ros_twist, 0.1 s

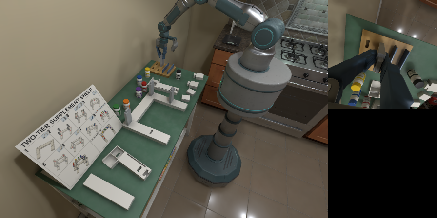R 685 -155 103, 0 0 -100, -100 -6 0, 15. Base. Camera 115 1016 844, 29 -63 -72, -89 -45 4

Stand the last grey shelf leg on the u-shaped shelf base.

twist: {linear: {x: -0.038, y: 0.082, z: 0.138}, angular: {x: 0.00, y: 0.00, z: 0.00}}
gripper: {position: 0.000}
cmd_vel: {linear: {x: 0.000, y: 0.000}, angular: {z: 0.00}}
